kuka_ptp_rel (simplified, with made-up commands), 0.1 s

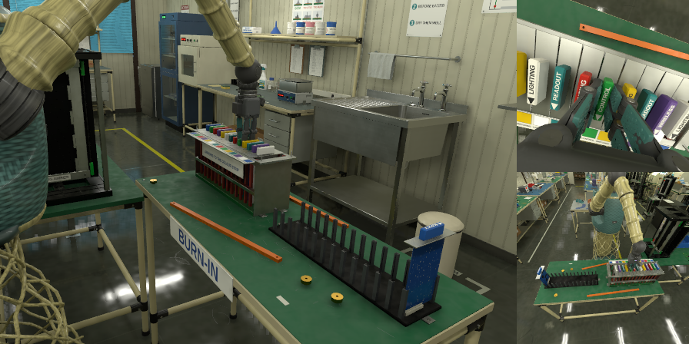R joints 135 -7 9 91 -2 -44 22, 811 -73 203, 0 0 -100, -17 -99 0, 16. Torso joints 670. Base. Camera -85 -1080 538, 65 69 -32, 73 -68 4

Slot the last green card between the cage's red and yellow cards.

PTP_REL {A1 0.83, A2 0.17, A3 0.01, A4 -0.23, A5 0.14, A6 -1.19, A7 0.05}
GRIP(16.9)
